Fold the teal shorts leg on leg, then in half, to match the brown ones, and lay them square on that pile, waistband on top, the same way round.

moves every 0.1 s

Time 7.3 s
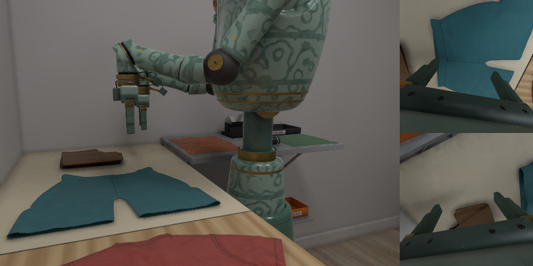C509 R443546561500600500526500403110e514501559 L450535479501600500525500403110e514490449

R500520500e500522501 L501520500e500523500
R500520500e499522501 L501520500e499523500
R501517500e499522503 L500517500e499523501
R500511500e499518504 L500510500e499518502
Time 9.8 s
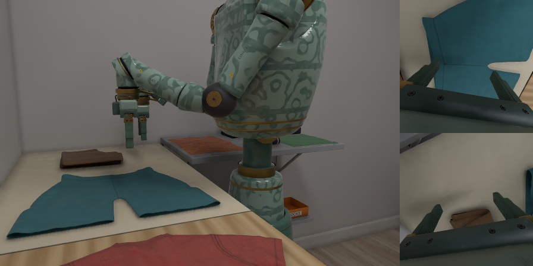C509 R442554559500600500529500404107e511520567 L449544477501600500522500402107e513509453

R492495487500491500496 L493498486499507500496
R490494484500488500500 L491496483499509500500
R489494481500486500496 L490496479499511500496
R487492477500484500500 L489495475500513501500
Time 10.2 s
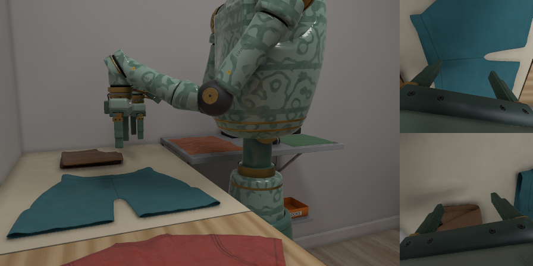C509 R437552552500600500546500411099e505519567 L445543470500600499507499400099e510508448

R485491474500483500495 L487495473499515501495
R484490472500481500500e476493498 L486495471499516501500
R483490471500480500496e475492496 L486495470499516500496
R483490471499480500500e476491493 L486494469499516501500
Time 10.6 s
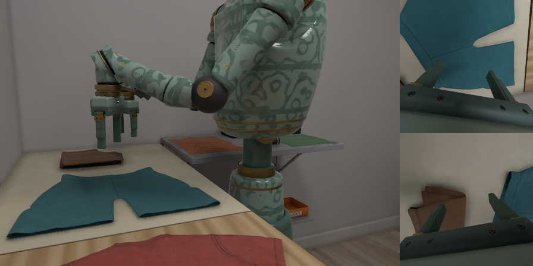C509 R430548540501600501569500427090e495516566 L439541458499600498484498401090e507505439

R484490471499480500495e477490490 L485494469499517501495
R484490471499480501500e478489488 L485494469499517501500
R483490471500480501496e478488485 L486494470499516500496
R483489471500480500500 L486494470499516501500
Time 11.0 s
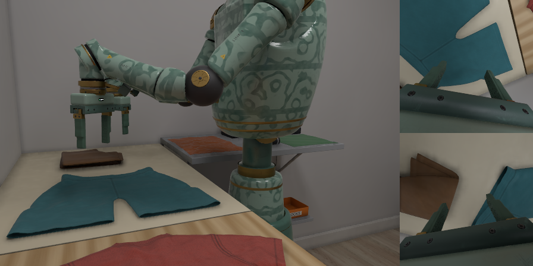C509 R423544528500600501587500450081e485511561 L433538445498600497461497408081e503500430

R483490471500480500495 L485494470499517501495
R483490471499480500500 L485494469499517501500
R484490471499480500495 L486494469498517501495
R484489472500480501500 L486494470498516501500
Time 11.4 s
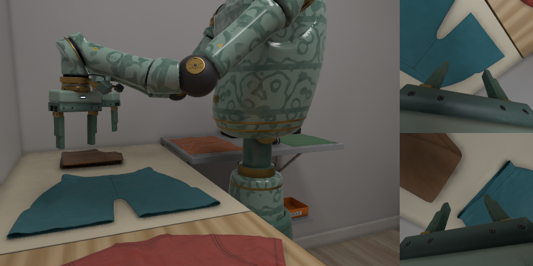C509 R416540516501600500597499478071e477505552 L427536432496600496440495420071e500494424

R483489471500480501496 L485494470499516501496
R483490471499480501500 L485494470499517501500
R483490471499481500496 L486494469499517501496
R484490472500481500500e484476479 L486494471499516501500
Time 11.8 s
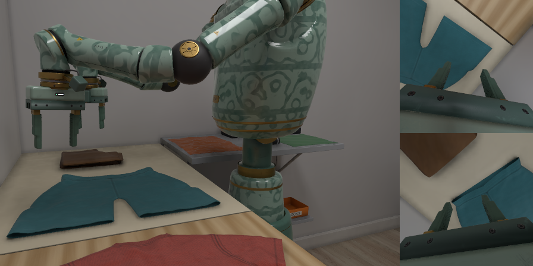C509 R409536503501600500600499506063e470496542 L421534419494600497423494436063e496487419

R485490473500481501496e485474480 L487495472498516501496
R486491477500483501500 L488495475498514501500
R487491479499486501500 L490495478499513501500
R490493483499488500500 L492496482499510501500
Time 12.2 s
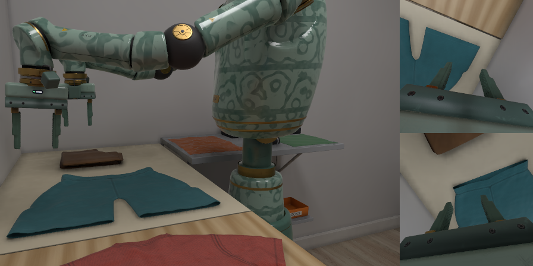C509 R404533494500600500596500529059e465485534 L416532409493600497412492453059e492480416

R492494485500490500497 L493496485499509501497
R494496489500492501500 L494497489499507500500
R495497493500495501500 L496498492500505500500
R497498496
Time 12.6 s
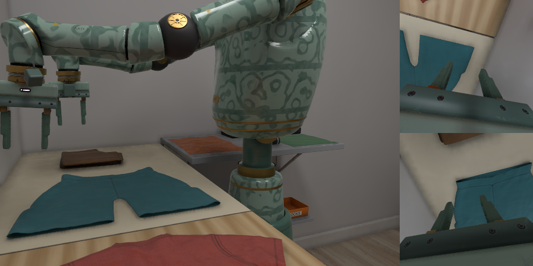C509 R401532489500600500592500539056e462477529 L414532405492600497408492461056e490475416

R499499499500499500500 L500499499
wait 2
R501499500
hold
R501501500 L500501500
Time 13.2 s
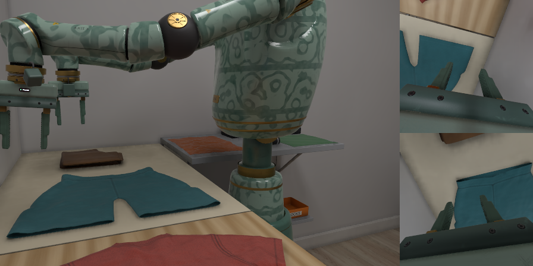C509 R401531489500600500592500539056e462476528 L414532405492600497408492461056e490475416

R500507500e503510495 L500507500e500510501
R500514500e506520491 L500514501e500521501
R501522500e506528489 L501522500e500529500
R500525500e506527489 L500526500e499529501
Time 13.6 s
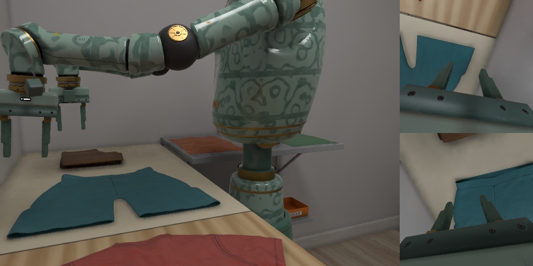C509 R401537489500600500592500539056e464483525 L414537405492600497408492461056e489481416

R501526500e505526490 L501527500e499529500
R500523500500500500500e504525491 L500522501e499527499
R500520500e503525493 L500520500e499527498
R500520500e503526493 L501521500e499528498
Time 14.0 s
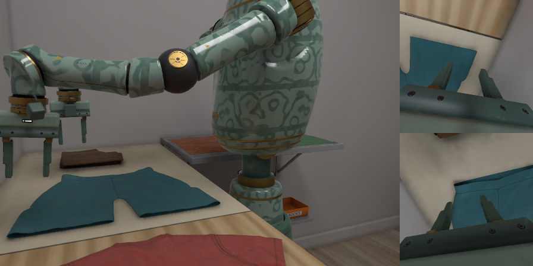C509 R401548489501600500592499539056e466494522 L414548405492600497408492461056e489493416

R500520500e503526493 L501521500e499528498
R501520500e503525492 L500520500e499527498
R501519500e503525493 L500519500e499526498
R501519500e502525494 L501519500e499527498
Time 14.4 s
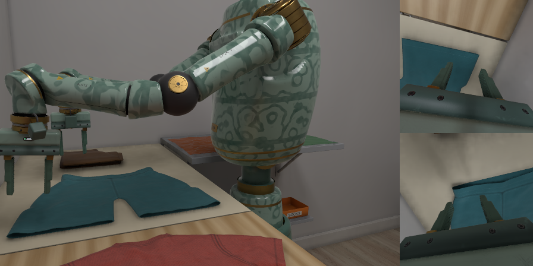C509 R401556489501600500592499539056e467505519 L413556405492600497408491461056e489505415

R500519500e501526496 L501519500e499527498
R500519500e500528498 L501519501e499528498
R500515500e500528498 L500515501e498528498
R500509500e500523499 L500508501e498522499
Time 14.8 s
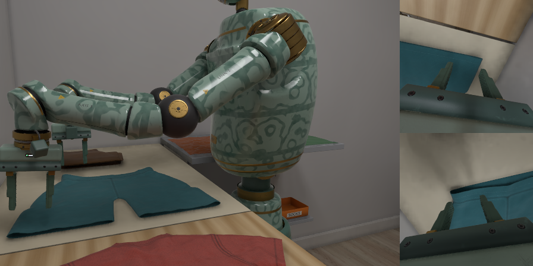C509 R401564489501600500592500539056e467516518 L414564405492600497408492461056e489517414

R501502500 L500501500
hold
hold
hold
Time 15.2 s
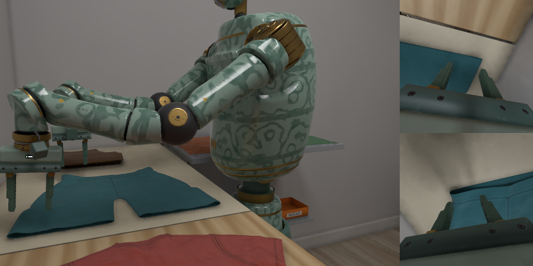C509 R401564489500600500592500539056e467519517 L414564404492600497408491461056e489519414

R500501500
R499501499500500500497 L500501500501498500497
R497503499500500501497 L497503499503493501497
R495505498e494497504 L494505498505488502500
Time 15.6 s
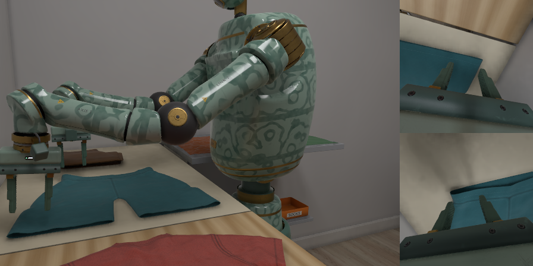C509 R401565489500600500592500539053e466518517 L413565404492600498410492457053e489519414

R494506497e492495505 L492507498506486502500
R493507498500500500497e491494505 L493507498506486502497
R494507497e492493503 L493506498506486502500
R494506497e491492503 L493505497506485502500
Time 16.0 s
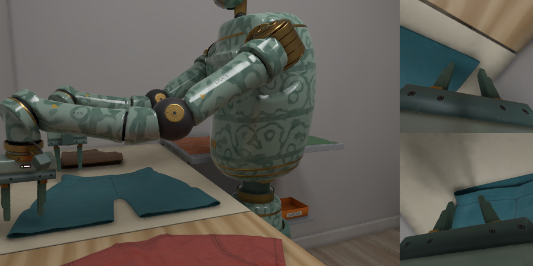C509 R398568488500600500592500539050e463515519 L410568403489599505421494439050e487516414

R494506497e491491503 L492505497506485502500
R493506498500500501496e491489503 L493506497506486502496
R493507498e491487502 L493506498506487502500
R495507498 L494507498505489501500
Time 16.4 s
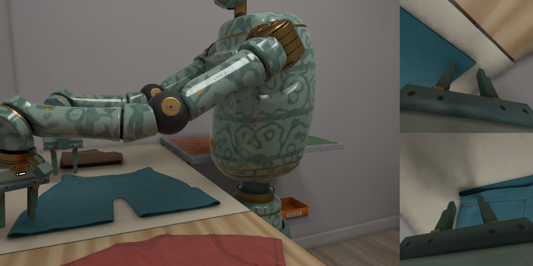C509 R395571486500600500592500539046e459511520 L407570402485598511435498424046e485513415

R498509499499500500500 L497510499503493501500
R499511499 L499510500
R500510500 L501511500
R501508500 L500508500
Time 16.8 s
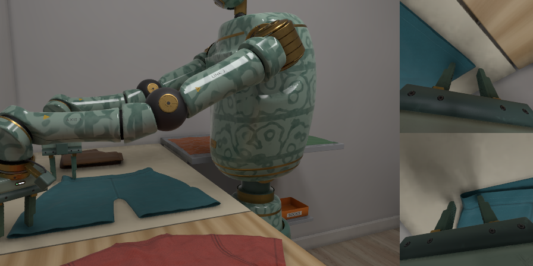C509 R394575486500600500592500539046e457507521 L406575402483598513440500420046e484511415

R501506500 L500506500
R500504500 L500503500
hold
hold
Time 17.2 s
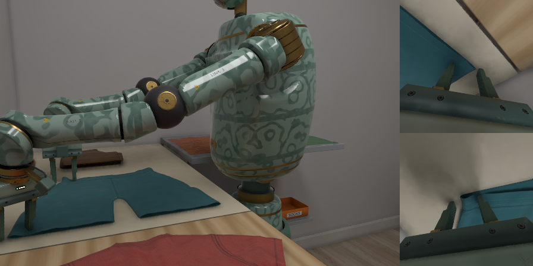C509 R394577486500600500592500539046e456506521 L406577402483598513440500420046e483511416

hold
R500502500 L500502501
R501504500 L499503501
R501504500 L499504501
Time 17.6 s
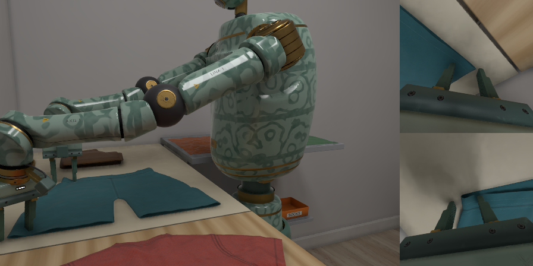C509 R395577486500600500592500539046e456505521 L405577402483598513440500420046e482510416

R500505500 L499505501
hold
hold
L499505501499500500500
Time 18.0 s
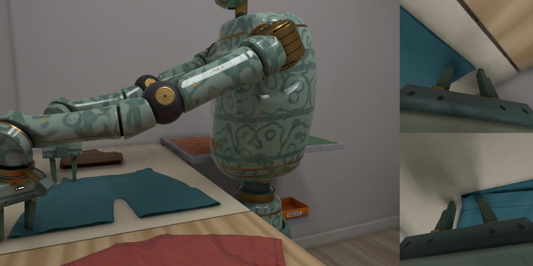C509 R395577486500600500592500539046e455504521 L405577402484598513440500420046e482508416

hold
hold
R501505500500500500494 L500505502500500500494
R502504500500500500488 L501504503500500500488
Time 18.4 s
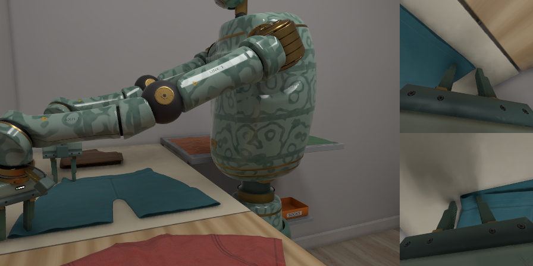C509 R395577486500600500592500539034e455504521 L405577402484598513440501420034e481508417

R503504501 L501504503
R503503501500500501493 L502504503500500501493
R504503501
R504503501500500500495 L502504503500500500495
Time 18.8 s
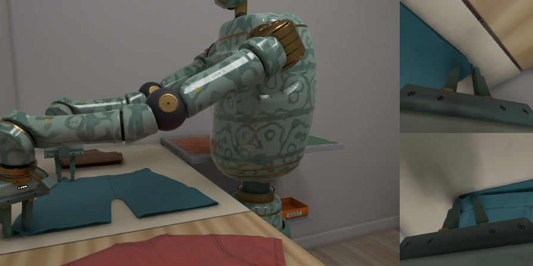C509 R396577486499600500592501539022e458510521 L406577403483598513440500420022e483512416

R504504501 L503504503
R504504501500499500493 L503504503500500500494
R504503501 L503504502
R504503502500500500495 L503504502500500499494
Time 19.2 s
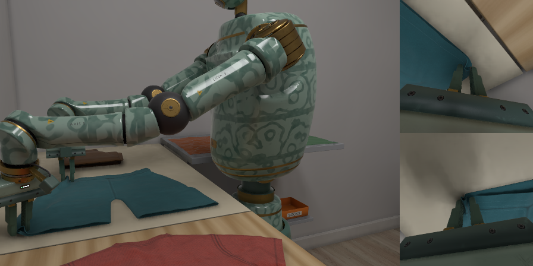C509 R397577487499600499592501540010e460513520 L406577404483598513440500420010e485514416

R504504502 L503504503
R504504501500500500495 L503504503499500500495
R504503501501500499495 L503504503500500500495
R504504502 L503504502
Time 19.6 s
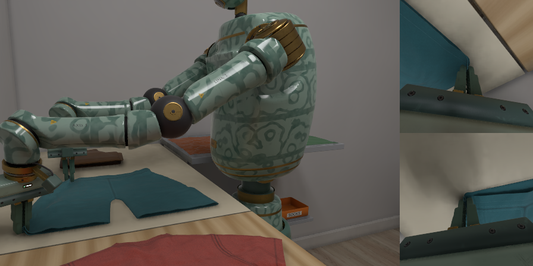C509 R398577487500600500592500539005e462515520 L407577405483598512440500420004e486516416

L502504502500500499500
R503503501500500500500
R502504501500500500490 L502504501500500500490
hold
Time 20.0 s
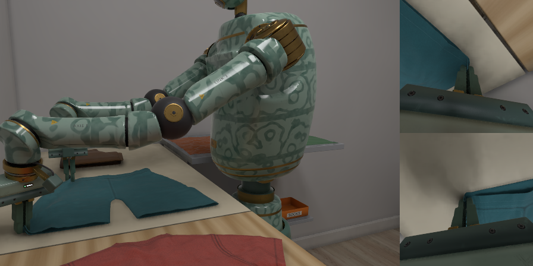C509 R398577487499600500592501539004e463516520 L407577405483598512440499420004e486516416

hold
hold
R501500501500500500500e500505504 L502499501499500499500
R501497500500500501500e502508506 L502493501498501500500
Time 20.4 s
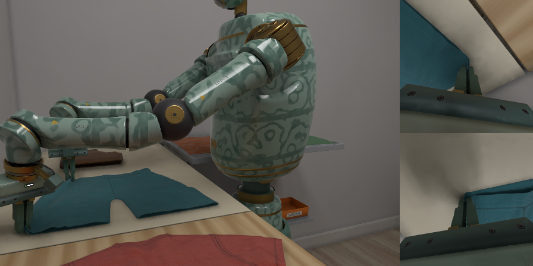C509 R398577487499600500592501539004e462516521 L408576406483598511440499420004e487517416

R502495501499500502500e505511505 L503486501498503501500
R503492501498500503500e507512505 L504481502497504501500
R504491502498500503500e508514506 L507477503496504502500
R504489502499500504500e509516506 L508474504495505502500
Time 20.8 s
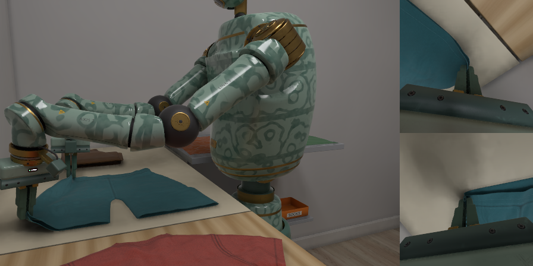C509 R399573488495600498592505539004e465521523 L410568407481598508436493424004e490521415

R505488502498500505500e509517508 L511473504495506502500
R506487502498500505500e509516509 L513471505494506502500
R507488503498500505500e508514510 L515471506494506503500
R507489503498500505500e508514510 L516473507494507503500
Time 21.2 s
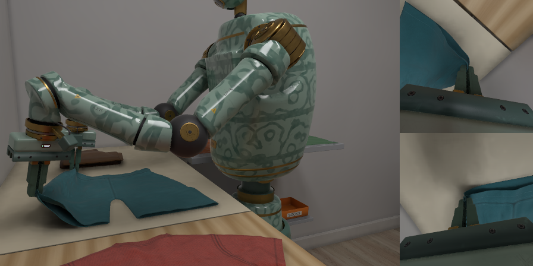C509 R401568489487599495591514539004e469528527 L415556409477597501430484431004e494526414

R507489503498500505500e507513512 L517474508494507503500
R508489502497500505500e507513512 L519475508494506502500
R508490503498499505500 L520476508494506502500
R508490503498499505500 L521478508494507502500e511504489
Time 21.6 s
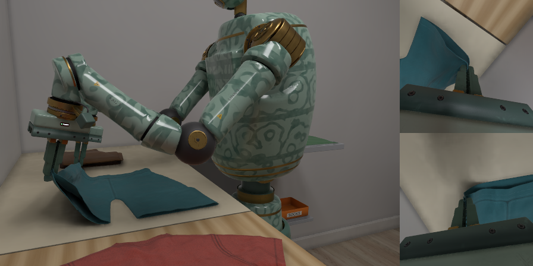C509 R404564490480598492590521539004e472534531 L422546412473596495425476439003e498530414

R508490504498500505500 L521479509494507503500e513497476
R509491503498500505500 L522481509494507503500e515491467
R509491503498500505500 L523482510494507502500e515485464
R509491504498500505500 L524484510494506502500e514481464
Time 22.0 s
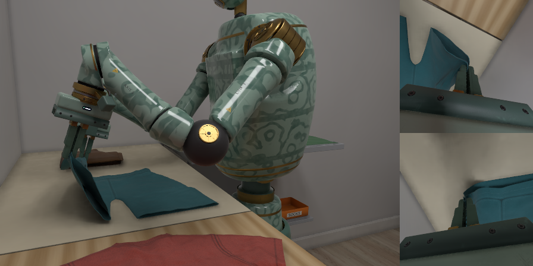C509 R408560491473596488588529538004e476538534 L431538416468594489420467449003e504527402

R509492504498500505500 L524486510495506502500e513480467
R509494504498500505500 L523489509495506502500e512481472
R507495503498500504500 L519491508496505502500e509481477
R505496503499500503500 L516493506497504501500e507482481
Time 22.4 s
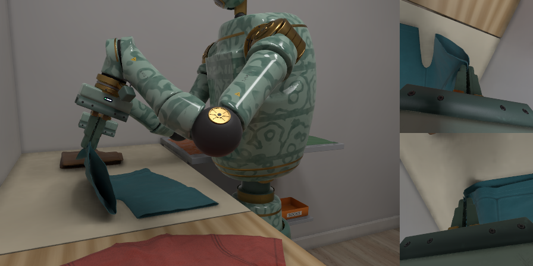C509 R411557493467593486586536537004e480541537 L440534420464592485418461458003e509519391

R504496502499500502500 L512495505498503501500e505485485
R503497501499500502500 L509496503498502500500e503489490
Le501493495
hold
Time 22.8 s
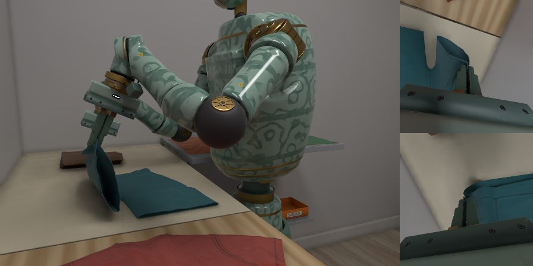C509 R412556493465593485585538537004e481542537 L443533421463592484417460461003e511515386

hold
hold
hold
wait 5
Re489499516
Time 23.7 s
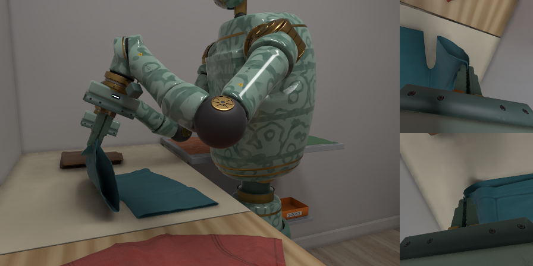C509 R412557493466593485585538537004e481542537 L443533421463592484417460461003e511515386

Re477497531
Re471493538
Re471488537
R501500501e472484534 L501499500
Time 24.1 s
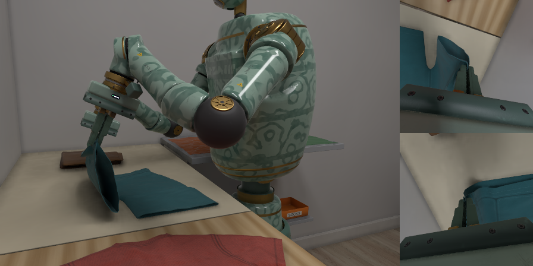C509 R412556493465592485585538537004e471540551 L443533421463592484417460461003e511515386

Re474482530
R500500502500500500500e475480528
R500500502e480482521
Re489490511
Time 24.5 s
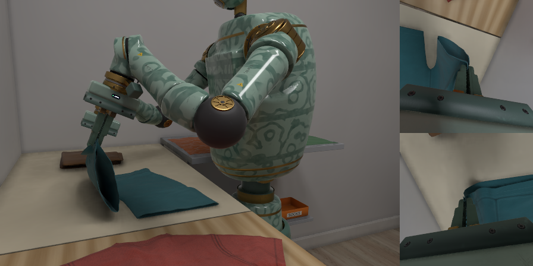C509 R412556493465592485585538537004e461532561 L443533421463592484417460461003e511515386

hold
hold
hold
hold
B498500500
